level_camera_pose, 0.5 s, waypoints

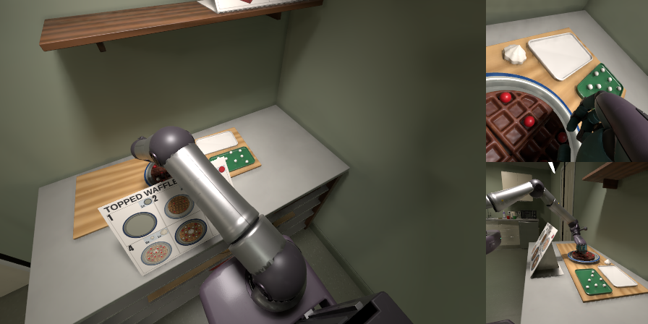R -297 739 595, 0 100 0, 75 0 66, 9, tips 18 30 107, 18 64 108, 6 43 74, -10 40 66, -22 39 59. Base. Camera 807, 0 76 65, 100 0 0
R426685399500600500575500566009t500500500i500500500m500500500r500500500l500500500 B500500500

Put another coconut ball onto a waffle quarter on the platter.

R473685425500600500575500566009l501500500
